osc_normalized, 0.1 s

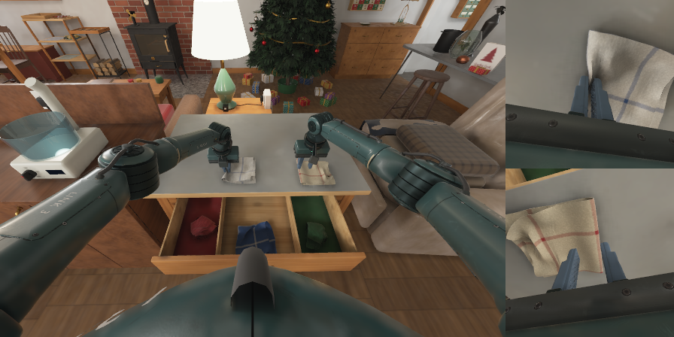R 637 -206 810, 15 1 -99, -3 100 1, 32. L 652 106 776, 21 -1 -98, 2 -100 1, 6. Base. Head 0 45. Camera 110 0 1319, 71 0 -71, 0 -100 0

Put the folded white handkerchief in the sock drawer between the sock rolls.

[0.000, 0.000, 0.000, 0.000, 0.000, 0.000, 0.41, -0.003, 0.000, -0.001, 0.000, 0.000, -0.006, 0.94, 0.000, 0.000, 0.000, 0.000, 0.000]
